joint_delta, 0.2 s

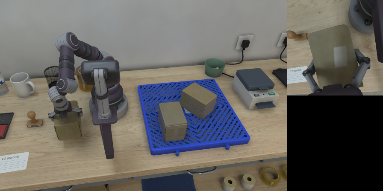R joints -35 -40 -135 100 70 53 -75, -150 -144 117, -5 40 -91, 99 11 -1, 85. Camera 32 -794 757, 12 75 -66, 99 -15 1

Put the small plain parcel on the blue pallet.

R500506497499503503491496
